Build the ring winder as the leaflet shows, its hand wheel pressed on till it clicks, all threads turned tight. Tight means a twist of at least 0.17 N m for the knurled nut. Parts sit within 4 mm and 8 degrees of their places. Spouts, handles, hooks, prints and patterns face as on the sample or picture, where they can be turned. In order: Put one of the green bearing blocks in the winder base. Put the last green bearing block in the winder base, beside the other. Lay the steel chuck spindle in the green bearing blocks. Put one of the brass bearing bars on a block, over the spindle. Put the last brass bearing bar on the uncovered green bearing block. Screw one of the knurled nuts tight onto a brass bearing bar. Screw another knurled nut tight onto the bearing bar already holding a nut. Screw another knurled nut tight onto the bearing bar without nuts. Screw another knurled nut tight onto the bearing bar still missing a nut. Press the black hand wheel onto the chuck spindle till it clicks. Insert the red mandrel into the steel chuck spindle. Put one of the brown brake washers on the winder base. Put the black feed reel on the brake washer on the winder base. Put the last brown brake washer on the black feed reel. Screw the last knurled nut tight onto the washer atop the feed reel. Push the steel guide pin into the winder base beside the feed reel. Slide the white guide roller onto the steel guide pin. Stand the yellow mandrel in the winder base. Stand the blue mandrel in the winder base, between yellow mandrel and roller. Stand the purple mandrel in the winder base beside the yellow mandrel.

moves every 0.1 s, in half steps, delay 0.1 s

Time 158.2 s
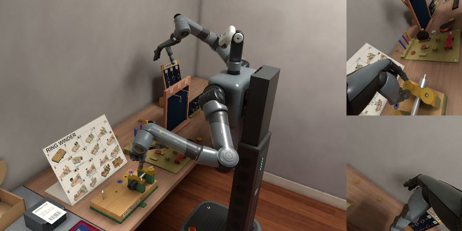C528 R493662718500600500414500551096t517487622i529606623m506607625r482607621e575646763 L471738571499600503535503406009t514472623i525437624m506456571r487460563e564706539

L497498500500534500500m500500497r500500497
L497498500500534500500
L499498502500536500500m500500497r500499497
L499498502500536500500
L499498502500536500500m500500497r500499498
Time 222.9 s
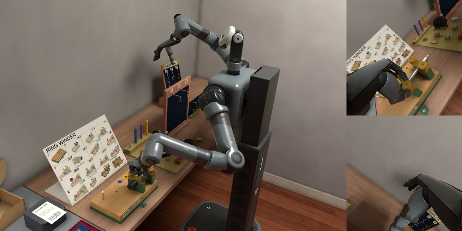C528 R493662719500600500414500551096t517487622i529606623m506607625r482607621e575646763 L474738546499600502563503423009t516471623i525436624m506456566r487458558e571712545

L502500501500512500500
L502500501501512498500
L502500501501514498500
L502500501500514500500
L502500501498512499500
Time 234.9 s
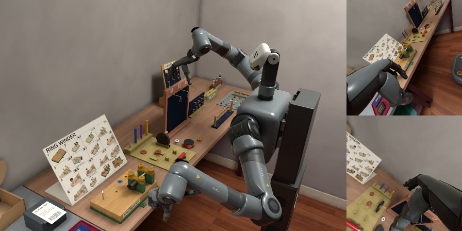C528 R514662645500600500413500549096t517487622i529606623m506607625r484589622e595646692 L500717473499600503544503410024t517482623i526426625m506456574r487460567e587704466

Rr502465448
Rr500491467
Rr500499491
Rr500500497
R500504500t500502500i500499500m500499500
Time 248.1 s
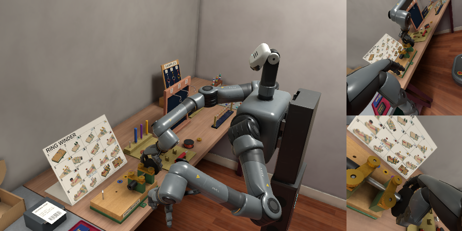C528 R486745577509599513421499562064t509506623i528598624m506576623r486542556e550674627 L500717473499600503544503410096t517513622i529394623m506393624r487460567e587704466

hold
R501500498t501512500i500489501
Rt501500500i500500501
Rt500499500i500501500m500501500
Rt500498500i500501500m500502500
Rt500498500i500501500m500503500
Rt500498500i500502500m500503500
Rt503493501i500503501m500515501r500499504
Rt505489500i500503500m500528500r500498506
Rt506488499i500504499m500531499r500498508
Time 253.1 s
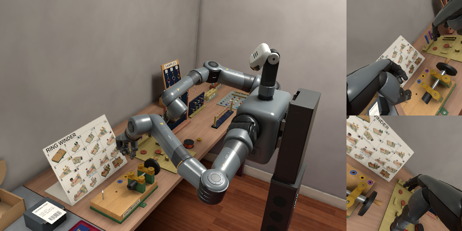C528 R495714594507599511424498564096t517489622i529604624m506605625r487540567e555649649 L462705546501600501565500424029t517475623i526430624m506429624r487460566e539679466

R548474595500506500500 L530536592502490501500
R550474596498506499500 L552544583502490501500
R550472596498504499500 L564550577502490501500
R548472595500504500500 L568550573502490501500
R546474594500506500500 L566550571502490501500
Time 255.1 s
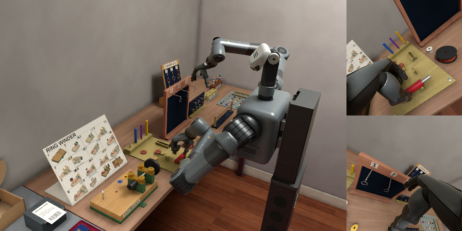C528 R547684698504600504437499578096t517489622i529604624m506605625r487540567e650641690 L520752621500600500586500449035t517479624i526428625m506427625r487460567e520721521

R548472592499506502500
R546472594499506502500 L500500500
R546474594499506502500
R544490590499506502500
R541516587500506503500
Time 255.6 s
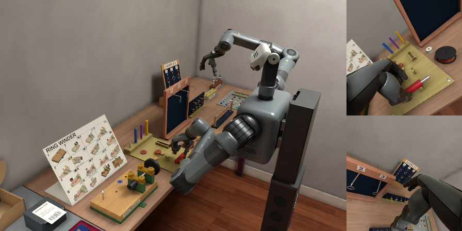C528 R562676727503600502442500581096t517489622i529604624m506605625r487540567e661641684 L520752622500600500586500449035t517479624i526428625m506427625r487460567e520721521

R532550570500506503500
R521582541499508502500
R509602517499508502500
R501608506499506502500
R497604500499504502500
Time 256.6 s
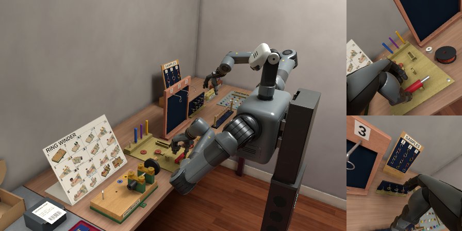C528 R568715740500600500449500586096t517489622i529604624m506605625r487540567e660643685 L520752622500600500586500449035t517479624i526428625m506427625r487460567e520721521

hold
R500500500
hold
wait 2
L498508499
L498518499500502500500
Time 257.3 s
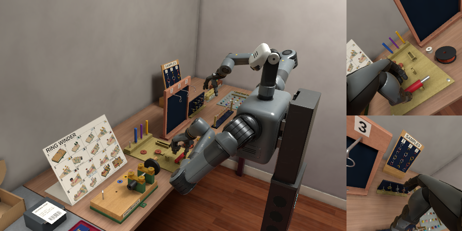C528 R568716740499600500449500586096t517489622i529604624m506605625r487540567e660643685 L520752622500600500586500449035t517479624i526428625m506427625r487460567e520721521

L498526499
L498528499
L498528499
L500522500
L500512500
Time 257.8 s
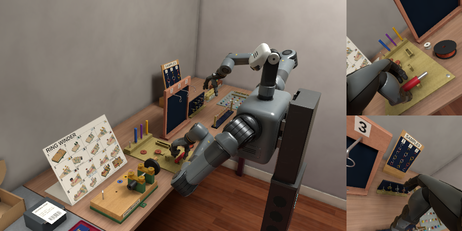C528 R568716740499600500449500586096t517489622i529604624m506605625r487540567e660643685 L520759621500600500585500448035t517479624i526428625m506427625r487460567e522721520

hold
hold
Lt500496500i500504500m500503500
Lt500493500i499506500m500506500
hold
Lt500494500i499506500m500506500
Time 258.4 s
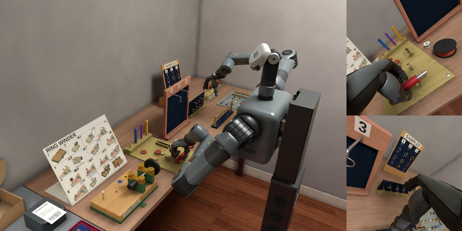C528 R568716740499600500449500586096t517489622i529604624m506605625r487540567e660643685 L520760621500600500585500448029t517476624i526431625m506430625r487460567e522722519

Lt500495500i499506500m500506500
Lt500500499i499506500m500506500
Li499506500m500506500
Lt500497499i500502499m500501499
Lt501485497i500505498m500504498r500500499
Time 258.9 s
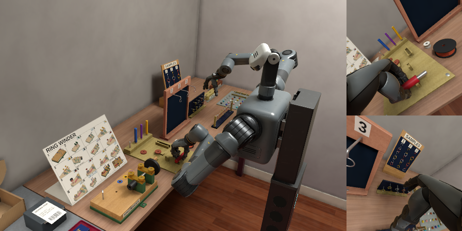C528 R568716740499600500449500586096t517489622i529604624m506605625r487540567e660643685 L520760621500600500585500448018t516473624i525439625m506439625r487460567e522722519

Lt503475493i499509496m500507496r500500497
Lt504470489i499514495m500512494
Lr500500497
Li499515495r500500497
Lt504473490r500500497
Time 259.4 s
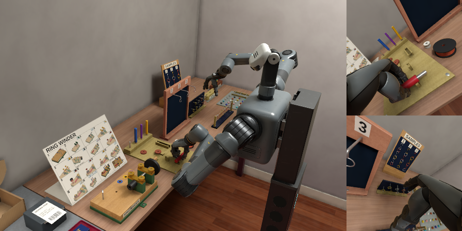C528 R568716740499600500449500586096t517489622i529604624m506605625r487540567e660643685 L520760621500600500585500448014t516469623i525439625m506439624r487460564e522722519

Lr500500497
hold
Lr500499497
hold
hold
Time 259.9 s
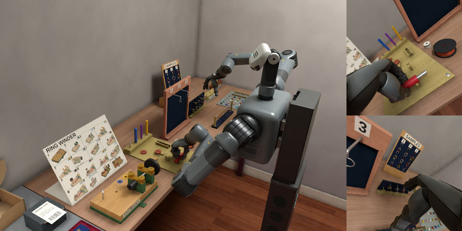C528 R568716740499600500449500586096t517489622i529604624m506605625r487540567e660643685 L520760621500600500585500448014t516470623i525439625m506439624r487460559e522722519

Lr500499498
hold
hold
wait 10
L500486500
L497470500
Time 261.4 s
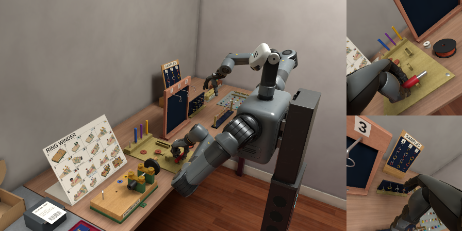C528 R568716740499600500449500586096t517489622i529604624m506605625r487540567e660643685 L520760621500600500585500448014t516470623i525439625m506439624r487458556e522722519

L484450498
L468432493e474476500
L449422488e468466496
L434422484
L426424478
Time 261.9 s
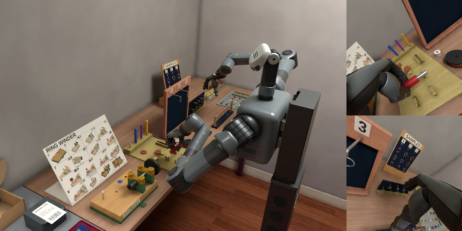C528 R568716740499600500449500586096t517489622i529604624m506605625r487540567e660643685 L511743620500600500585500448014t516470623i525439625m506439624r487458556e517717519

L428430469
L430440453
L433454436
L441472419e511464417
L448488407499498502500e524462407
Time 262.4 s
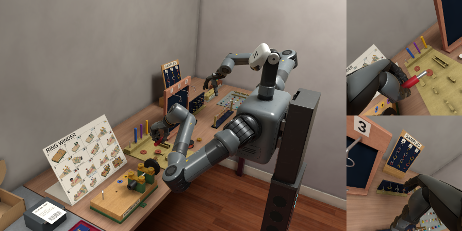C528 R568717740499600500449500586096t517489622i529604624m506605625r487540567e660643685 L492727607500600501585500448014t516470623i525439625m506439624r487458556e513708509

L452496402
L456498403
L456500403
L456500403
L456500403500498500500
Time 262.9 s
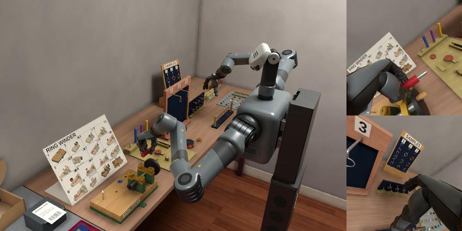C528 R568716740499600500449500586096t517489622i529604624m506605625r487540567e660643686 L478726580500600500586500448014t516470623i525439625m506439624r487458556e523697483

L456500403
L456498403
L456498403
L455498402
L456500400
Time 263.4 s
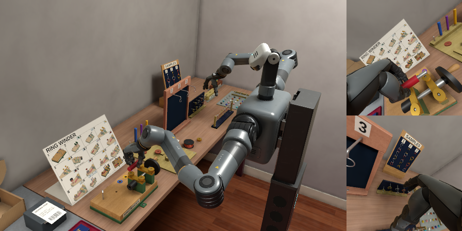C528 R568716740499600500449500586096t517489622i529604624m506605625r487540567e660643686 L466726553500600501586500449014t516470623i525439625m506439624r487458556e539687467

L456502400
L455506402
L458520410500498500500
L464540419
L476564449
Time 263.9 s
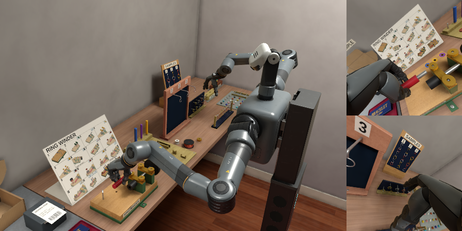C528 R568716740499600500449500586096t517489622i529604624m506605625r487540567e660643685 L454730527500600501586500450014t516470623i525439625m506439624r487458556e549689463

L492574481
L498560496
L500536500
L502518501
hold
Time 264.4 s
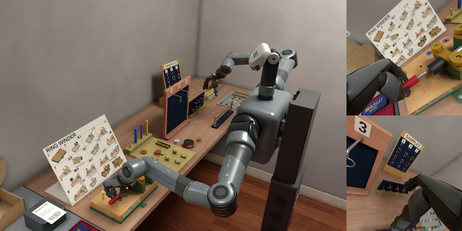C528 R568716740499600500449500586096t517489622i529604624m506605625r487540567e660643685 L452745522500600501586500450014t516470623i525439625m506439624r487458556e550694464

hold
hold
hold
Li499515494m500511496r500499500
hold
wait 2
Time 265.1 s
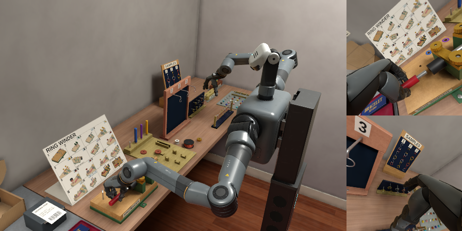C528 R568716740499600500449500586096t517489622i529604624m506605625r487540567e660643685 L452745522500600501586500450014t516470623i525439625m506439625r486457556e550694464

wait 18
L503500502
L508502506501502498500
L508502509
L505500509500502500500
L505498509
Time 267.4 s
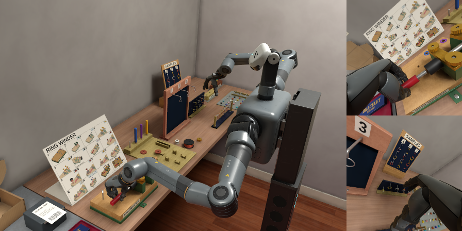C528 R568716740499600500449500586096t517489622i529604624m506605625r487540567e660643686 L453745524501600501586500449014t516470623i525439625m506439625r486457556e551694464

L505498509
L505500509
hold
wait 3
L503498502t506465485i498519492m500515493
L505498506t506463483i498520491m500516492
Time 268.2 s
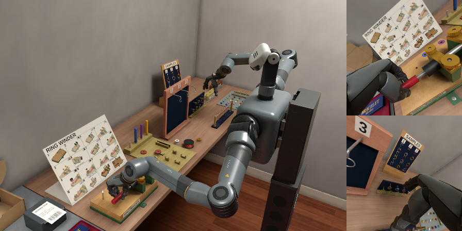C528 R568716739499600500449500586096t517489622i529604624m506605625r487540567e660643686 L454745526501600501586500449014t516470623i525439625m506439625r486457556e551695464

L507498510
L507500513i498521491
L507500513
L509498512
L509498512e500496497
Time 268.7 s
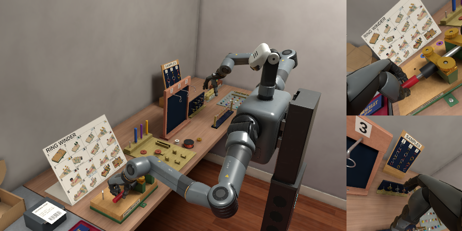C528 R568716739499600500449500586096t517489622i529604624m506605625r487540567e660643686 L455745528501600501586500449014t516469623i525440625m506439624r486457556e551695465

L509498512
L509498512
L507498513
L507500513
L507500510
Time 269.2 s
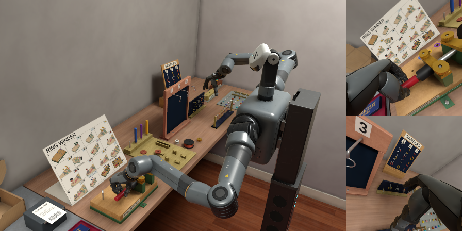C528 R568716739499600500449500586096t517489622i529604624m506605625r487540567e660643685 L457745530501600501586500449014t516469623i525439625m506439624r486457556e551695464

L507498508
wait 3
Lt508463483m500517492
hold
L505498509
L509498512
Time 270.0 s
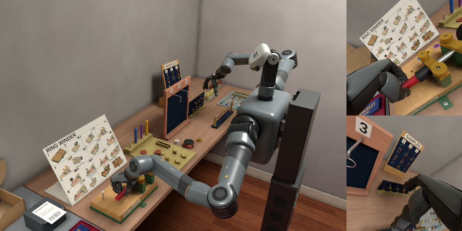C528 R568716739499600500449500586096t517489622i529604624m506605625r487540567e660643685 L457745531500600501586500449014t516469623i525439625m506439625r486457556e551695464

hold
hold
hold
hold
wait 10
L504498508
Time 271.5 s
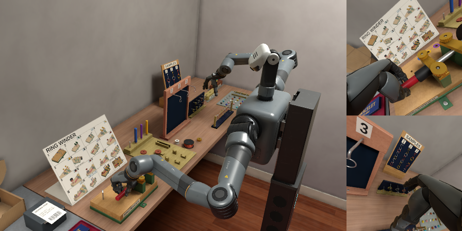C528 R568716739500600500449500586096t517489622i529604624m506605625r487540567e660643685 L457745531500600501586500449014t516469623i525439625m506439625r486457556e551695464

L502498504
L503498502
hold
L502498504
hold
R500500500 L503498502
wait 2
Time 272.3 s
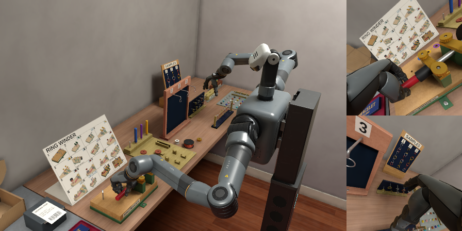C528 R568716739499600500449500586096t517489622i529604624m506605625r487540567e660643685 L457745531501600501586500448014t516469623i525439625m506439624r486457556e551695464

hold
R503500502 L502498504
hold
R502502501
hold
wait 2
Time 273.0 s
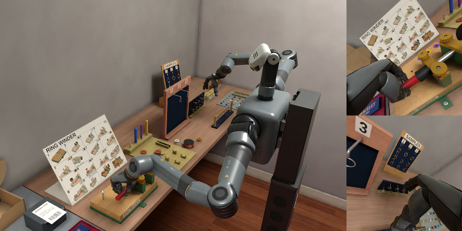C528 R568716739499600500449500586096t517489622i529604624m506605625r487540567e660643685 L457745531501600501586500449014t516469623i525439625m506439624r486457556e551695464

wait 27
L502500504t507468486i499517493m500513494
Lt505479494i500505499m500515489
Lt503501501i502481503m500519476r500501503
Lt500529502i503467502m500518462r500501505
Lt499536499i504460499m500515460r500503507
Lt500531497i503473496m500510467r500502507
Lt500520496i501486497m500501488r500501505
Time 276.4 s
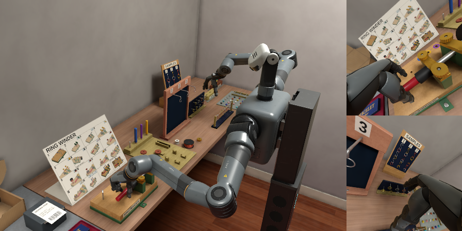C528 R568717740500600500449500586096t517489622i529604624m506605625r487540567e660643685 L457746532501600501585500448044t517492626i528409627m506456591r487459561e550695465

R501498498 L502500497t500510497m500501494r500500503
Lm500501495
hold
hold
hold
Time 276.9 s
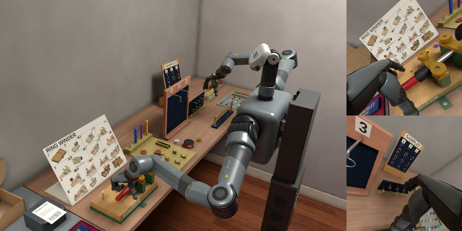C528 R568716739499600500449500586096t517489622i529604624m506605625r487540567e660643685 L457745531501600501586500448071t517513622i529395624m506457575r487460567e551695464

hold
hold
hold
hold
hold
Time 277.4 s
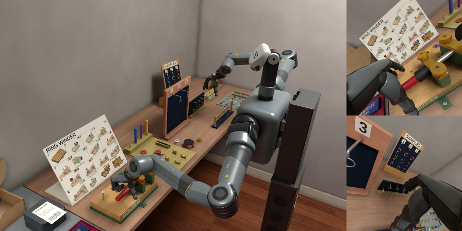C528 R568716739499600500449500586096t517489622i529604624m506605625r487540567e660643685 L457745531501600501586500449071t517513622i529395624m506456575r487460567e551695464

hold
L500488500
L499476504t500494502i499507501
L496464522500496500500t500488502i499513501
L489458544500492500500t500486502i498515499
L485462569500484500500i499513494
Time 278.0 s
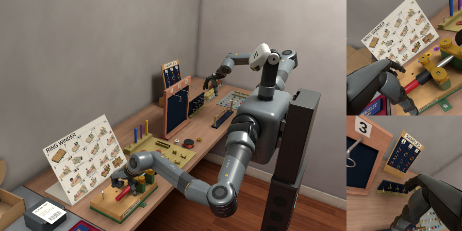C528 R568716739499600500449500586096t517489622i529604624m506605625r487540567e660643685 L457741533501600501586500450062t517508623i528402625m506456575r487460567e549694465

L481470587500474500500t500494500i499512486
L478476597500472500500i499510486
L479480600500474500500t500499496i500503493
L480480598500474500500t500494492i500502497
L480480598500474500500t500488485
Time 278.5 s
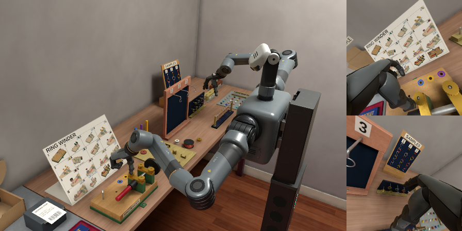C528 R568716739499600500449500586096t517489622i529604624m506605625r487540567e660643685 L452733557501600501595499469041t517497623i527422610m506456575r487460567e530697477

L484484599499474502500t501486494i500506497m500500499r500500499
L489490600499474502500t500503501i500500499m500499500r500500501
L499500603502474501500t500502498r500500501
L510514601502472501500t500498497i500503499m500500499r500500499
L521528594499472502500t501485495i499511497m500500497r500500497
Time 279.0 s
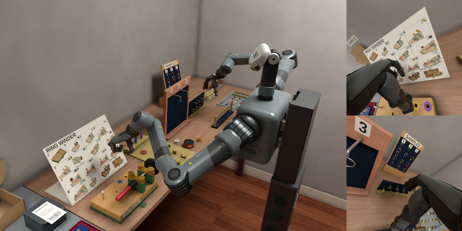C528 R568716739499600500449500586096t517489622i529604624m506605625r487540567e660643685 L449730584501600501600499495032t517488616i527423608m506456575r487460567e513705503

L528538588499474502500t500499495i500499501m500501500r500499500
L535546582500474500500r500500501
L536550581500474500500m500500502
L538550582500474500500
L539550581500476500500i500499500e514510587
